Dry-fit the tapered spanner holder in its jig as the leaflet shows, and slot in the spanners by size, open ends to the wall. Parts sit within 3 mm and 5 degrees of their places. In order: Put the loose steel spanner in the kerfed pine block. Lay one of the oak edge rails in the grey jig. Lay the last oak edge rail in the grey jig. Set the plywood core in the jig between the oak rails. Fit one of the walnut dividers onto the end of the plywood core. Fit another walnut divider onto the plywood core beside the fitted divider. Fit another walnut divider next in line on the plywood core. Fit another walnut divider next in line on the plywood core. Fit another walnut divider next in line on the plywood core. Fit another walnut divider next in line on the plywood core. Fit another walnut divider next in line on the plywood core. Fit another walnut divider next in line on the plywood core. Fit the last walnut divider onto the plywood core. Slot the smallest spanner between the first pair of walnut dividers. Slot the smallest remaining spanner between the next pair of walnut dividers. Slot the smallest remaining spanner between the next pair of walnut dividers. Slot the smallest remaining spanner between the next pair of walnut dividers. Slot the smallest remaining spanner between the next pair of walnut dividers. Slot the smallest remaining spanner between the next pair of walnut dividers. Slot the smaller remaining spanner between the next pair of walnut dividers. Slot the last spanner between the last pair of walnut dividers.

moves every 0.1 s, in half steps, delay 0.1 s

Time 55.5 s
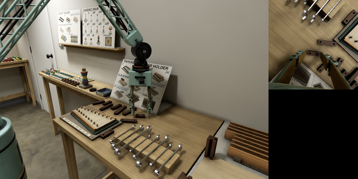C520 R504611460500600500401500513071e429437437

hold
hold
R500500500501500498460
R500500500500500500460
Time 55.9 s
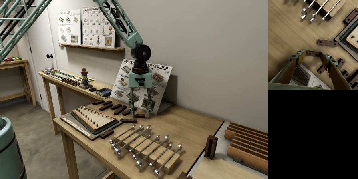C520 R504612461500600500401500513071e430439438

R500500500500500500460
R500500500500500500460
R498500499500500500460
R500500500500500500490
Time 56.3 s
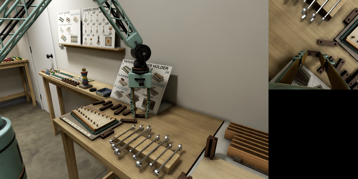C520 R504612461500600500401500513054e430438438

R500500500500500500490
R500500500500500500490
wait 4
R496476499
R489452501
R463432504500498500500
R444434507500494500500
